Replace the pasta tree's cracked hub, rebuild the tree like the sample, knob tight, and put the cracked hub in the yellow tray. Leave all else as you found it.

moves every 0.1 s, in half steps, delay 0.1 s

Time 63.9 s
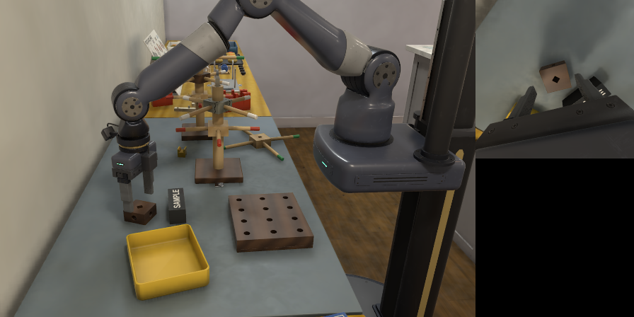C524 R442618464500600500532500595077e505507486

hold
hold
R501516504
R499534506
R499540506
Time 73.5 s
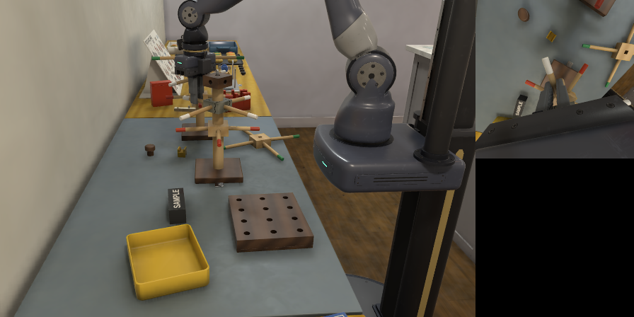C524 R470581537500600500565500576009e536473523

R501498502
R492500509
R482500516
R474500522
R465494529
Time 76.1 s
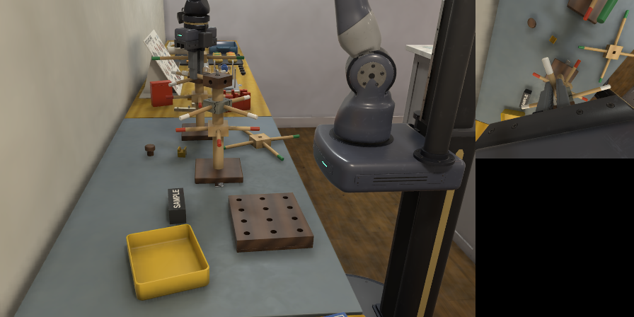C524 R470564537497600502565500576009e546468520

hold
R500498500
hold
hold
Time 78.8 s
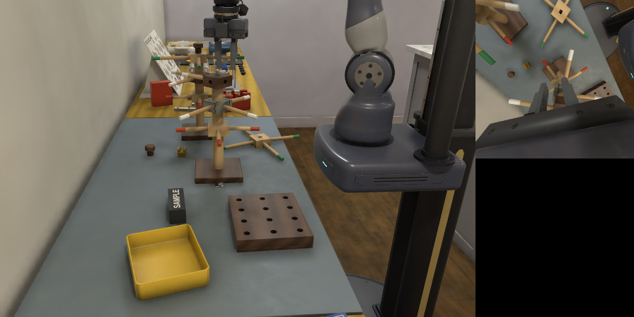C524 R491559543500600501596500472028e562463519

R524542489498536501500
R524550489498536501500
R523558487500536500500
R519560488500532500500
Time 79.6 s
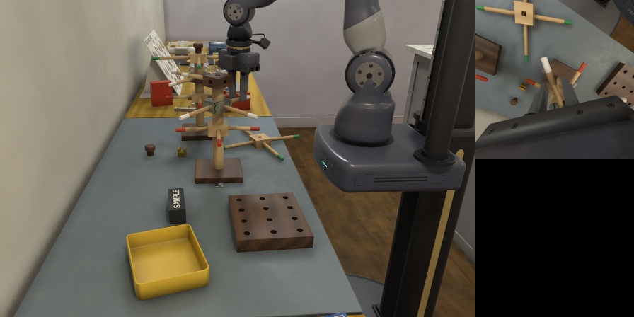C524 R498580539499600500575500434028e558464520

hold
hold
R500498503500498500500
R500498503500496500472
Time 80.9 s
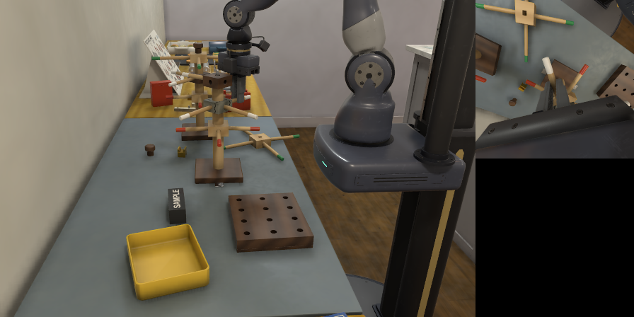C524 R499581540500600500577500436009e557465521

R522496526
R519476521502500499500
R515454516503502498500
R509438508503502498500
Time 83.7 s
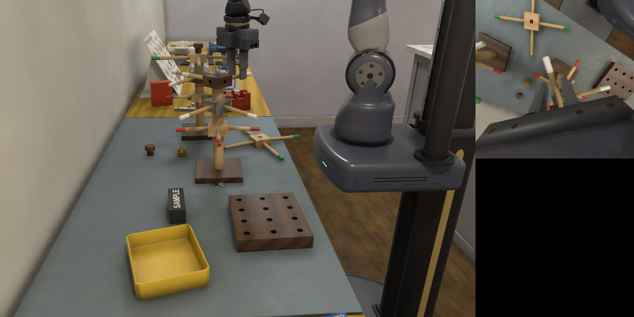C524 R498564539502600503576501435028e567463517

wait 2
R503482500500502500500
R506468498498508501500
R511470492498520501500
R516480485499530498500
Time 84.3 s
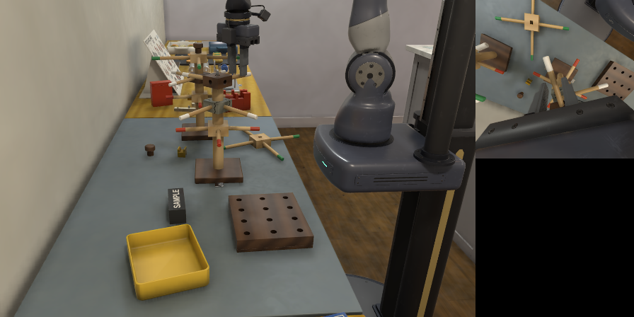C524 R499560539502600503574501433028e569462517

R517488479499536498500
R515492481498538501500
R514496479498538501500
R514498479498538501500
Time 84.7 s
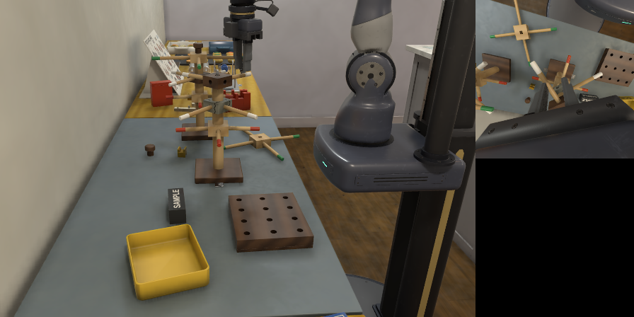C524 R502557535502600502555500416028e574462515

R513500478500538500500
R510498477500538500500
R507498477498536501500
R506500475498536501500
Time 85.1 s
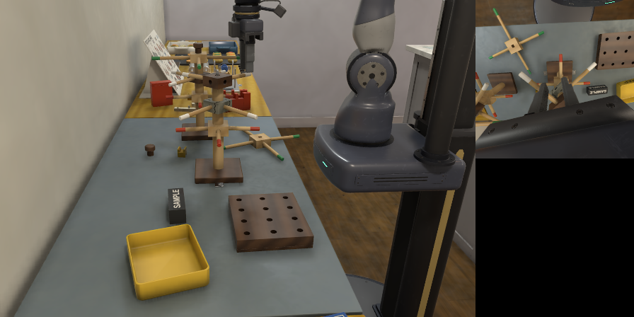C524 R504557530502600501529500404028e577462514

R503500475500538500500
R501500474500538500500
R501500474498536501500
R501502474498538501500
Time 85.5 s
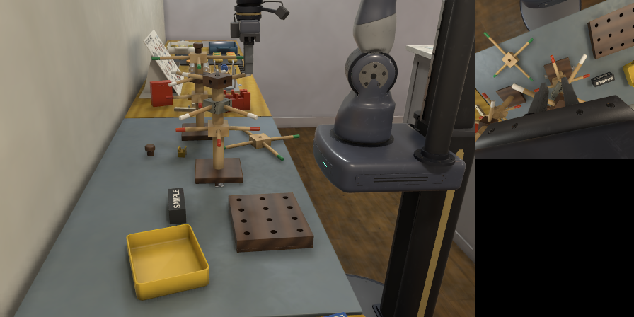C524 R505557524502600500501500400028e579462514

R499510476500538503500
R495518476500538503500
R492526476500536500500
R492532476500536500500
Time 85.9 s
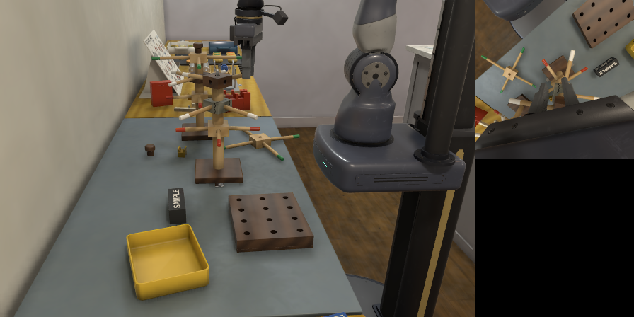C524 R505559519500600500473500404028e579462514

R490542477498536501500
R489550478498536501500
R487558480500536500500
R489560483501532502500
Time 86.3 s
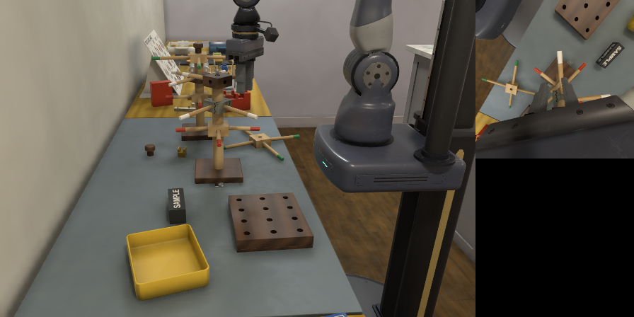C524 R502568514500600500447500415028e571462514

R493556490500520503500
R498544497498506501500
R501524502
R501508502
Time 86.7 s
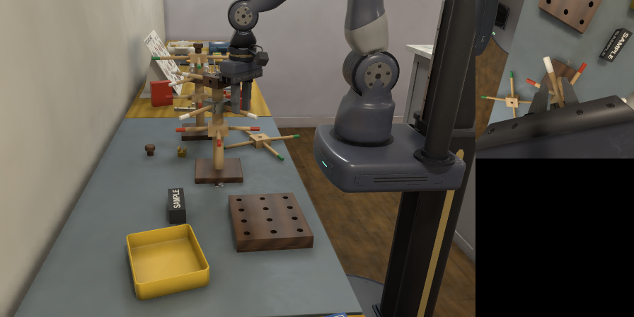C524 R500580511500600500435500424028e561463513

hold
hold
R500498500500502500500
R499498498500502500472
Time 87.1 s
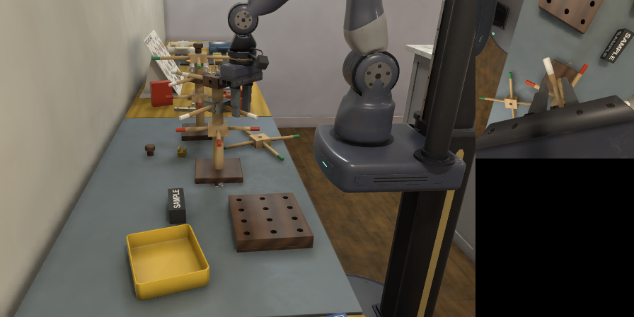C524 R500581511500600500435500424028e560464513

hold
hold
hold
hold
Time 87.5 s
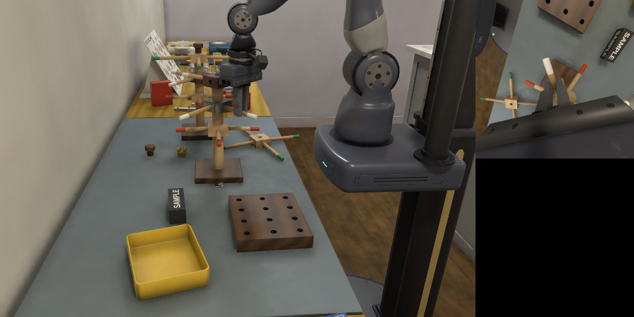C524 R500581511500600500434500424010e560464513

hold
R503500498
R511500492
R521502484
R527500479
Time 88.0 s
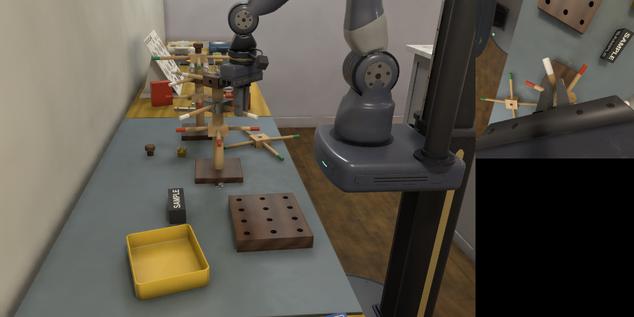C524 R501581510500600500434500425009e561463513

R527496479
R522476483499500498500
R516454488
R508440494498500497500
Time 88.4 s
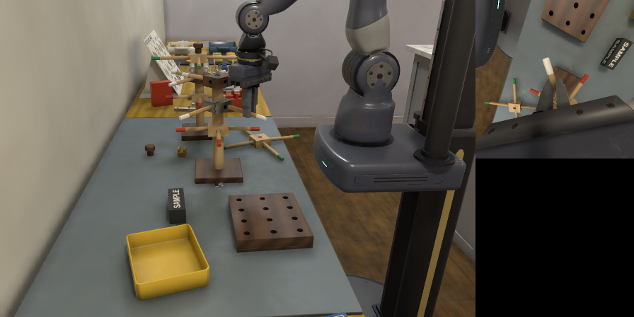C524 R506579506500600500434500424009e567463512

R501436502
R490446510498500497500
R484462515
R484480515499500498500
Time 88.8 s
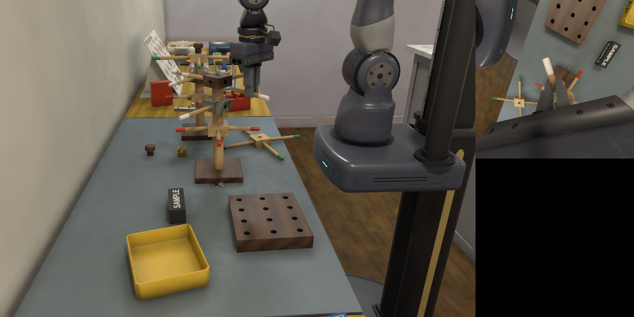C524 R506566506502600498434500424009e575462513

R487494512
R488500511
R490500510
R493500508
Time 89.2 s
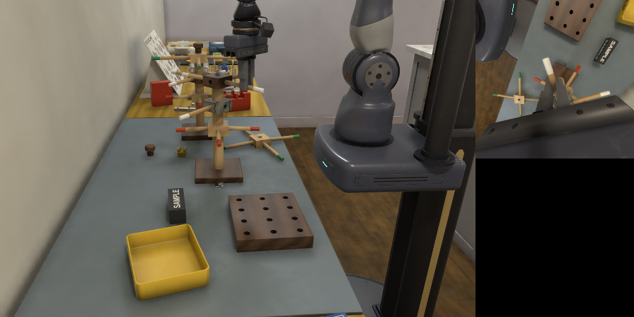C524 R503564508503600498435500424009e574462513

hold
hold
hold
R495500504
R489500508
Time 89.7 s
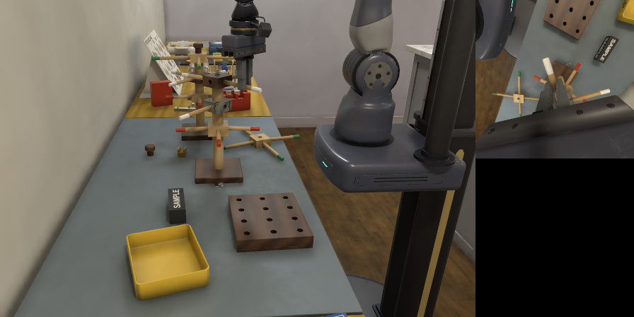C524 R502564509503600498435500424009e573462513

R488500511
R490500510
R493498508
hold
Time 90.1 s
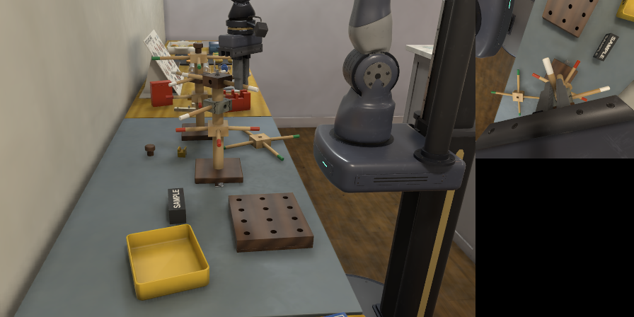C524 R500564511503600498435500424009e571462513

hold
R498500501501500502519
R500500500
hold
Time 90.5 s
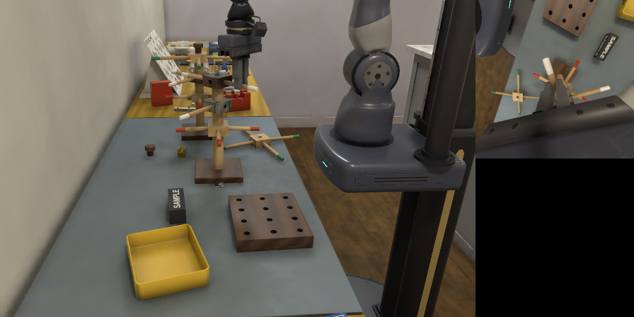C524 R500564511503600498435500424009e570462513

R501498502
hold
hold
hold
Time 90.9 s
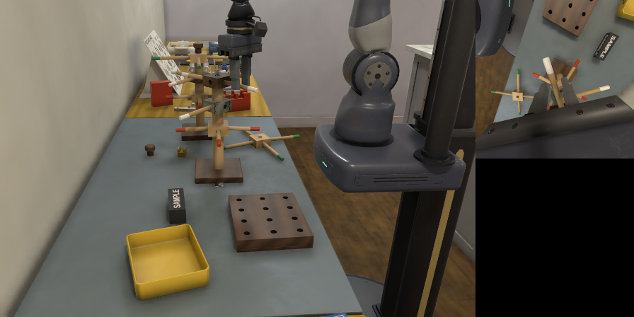C524 R500564511503600498435500424028e571462513

hold
R500484500500502500500
R498468497500508500500
R493470490500520500500
R486480485500532500500
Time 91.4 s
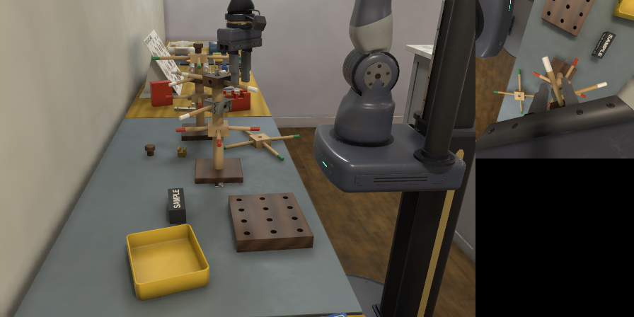C524 R500560511502600498431500427028e572462513

R481488485500536500500
R478492484500538500500
R479496486500538500500
R479498489500538503500
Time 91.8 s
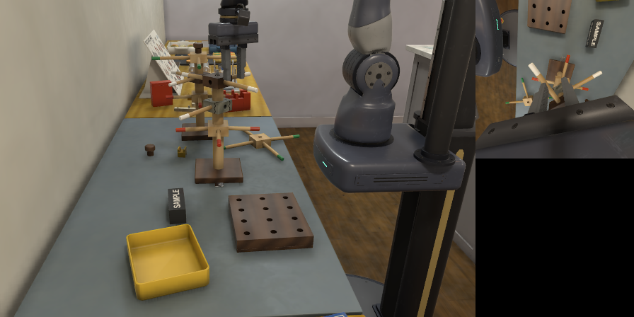C524 R495557507502600498414501449028e570462513

R477500490500536503500
R478500491500536500500
R477500493500538500500
R476498495500538500500
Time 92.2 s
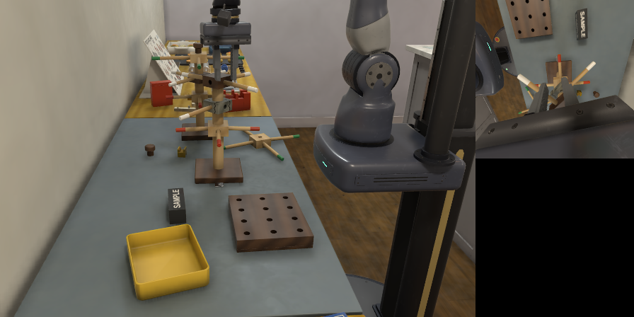C524 R490557505501600498403500475028e566463512

R475498497500538500500
R474500499501538502500
R474502502501536502500
R475504504500536500500
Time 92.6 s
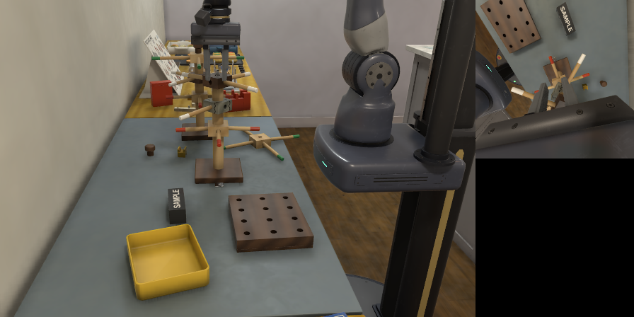C524 R485557504500600499400500504028e561463512

R475508504500538500500
R476516505500538500500
R476524508500536500500
R477532510500536500500
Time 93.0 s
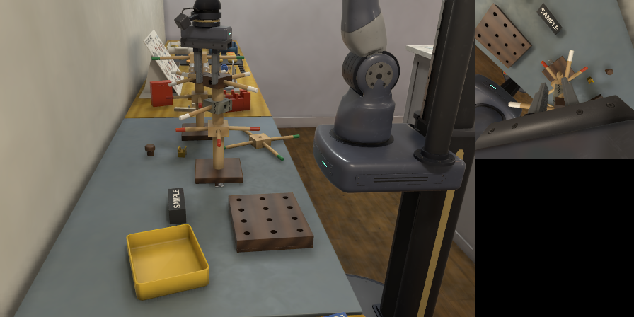C524 R479560505500600499405500532028e556465512

R478542511501536502500
R480550513503536500500
R481558515502536499500
R482560513500532500500
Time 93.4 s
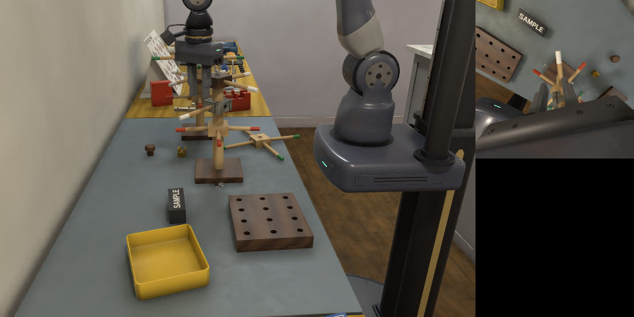C524 R474570508500600500417500556028e547467512

R489554508498520501500
R498544504
R503524500
hold
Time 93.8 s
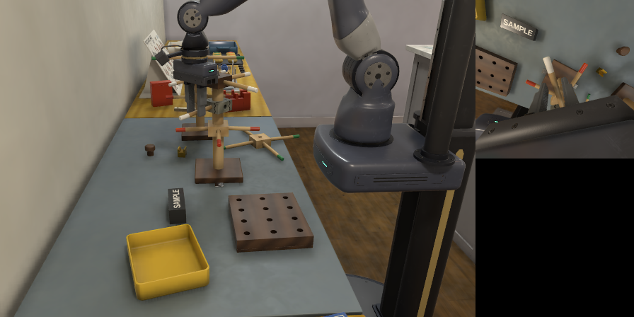C524 R472581509500600500425500566028e539471512

hold
R501498502
hold
R498498501
R498498501500502500472
R500498500
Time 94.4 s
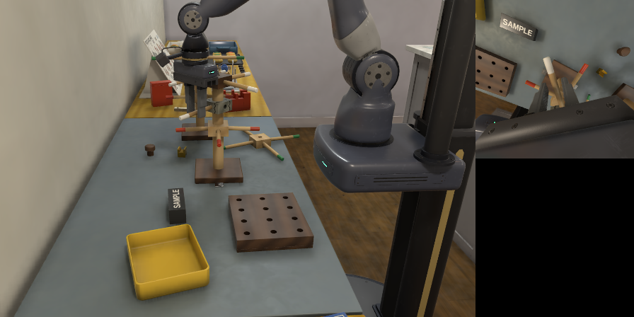C524 R472581509500600500425500566028e539471512

R500498500
hold
hold
hold
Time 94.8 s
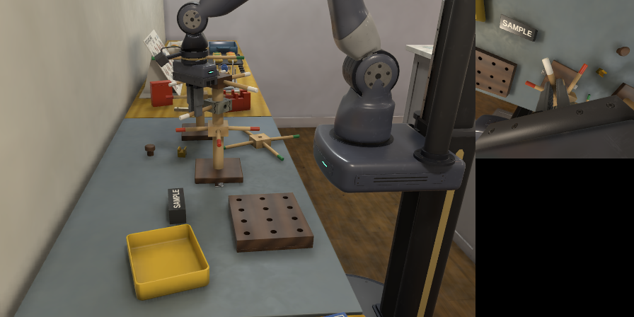C524 R472581509500600500425500567009e539471512

R500498500
R493500490
R485500481
R481500475
R480496477
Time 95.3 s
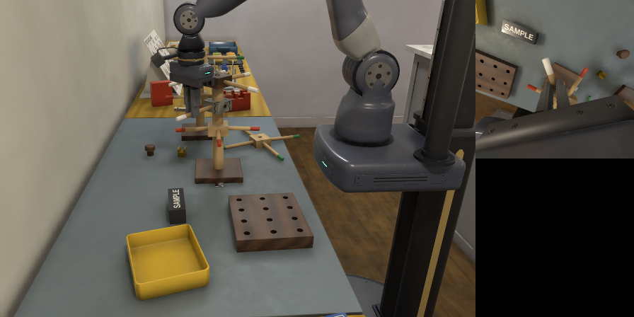C524 R469581507500600500425500567009e537472511

R484474479
R488452484498498501500
R496438491497498502500
R503436500497498502500
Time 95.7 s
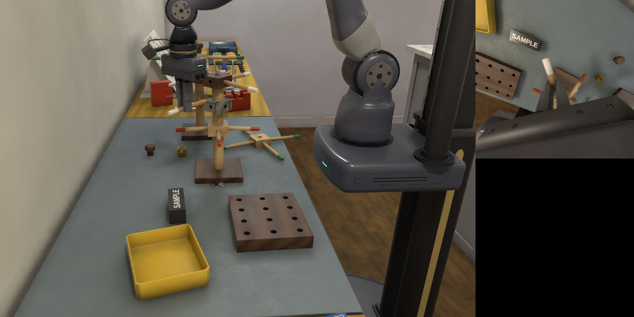C524 R466574502499600499425500566009e537472509

R510446510497498502500
R515462516
R516480518
R512492516
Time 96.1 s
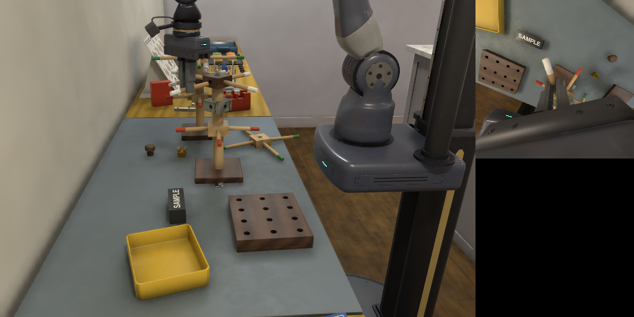C524 R468564504498600497424500565009e544469511

R511498514
R511500512
R508500507
hold
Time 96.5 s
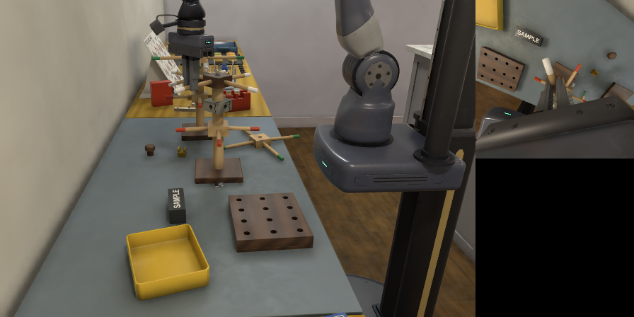C524 R470564506498600497424500565009e546468512

hold
R508500511
R511500514
R516500518
R514498515
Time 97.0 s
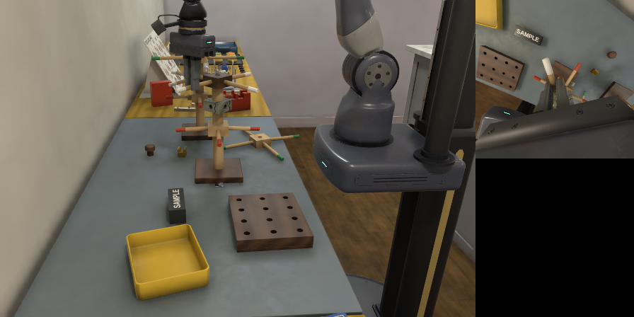C524 R471564508498600497424500565009e547467512

hold
hold
hold
R509498508
R512498513
